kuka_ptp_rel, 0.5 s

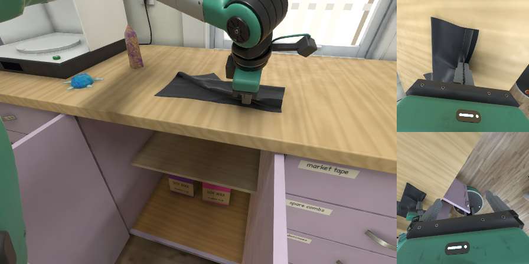R joints 109 13 -86 71 -75 104 -120, 642 -16 1156, 0 0 -100, 0 -100 0, 110. L joints 99 57 -109 127 61 -90 27, 520 310 906, 33 32 -89, -63 -62 -46, 2. Torso joints 585. Camera 219 -20 1133, 36 71 -61, 88 -47 -2

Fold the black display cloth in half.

L: PTP_REL {A1 -0.08, A2 0.06, A3 -0.12, A4 0.19, A5 -0.54, A6 -0.01, A7 0.25}
L: GRIP(20.3)
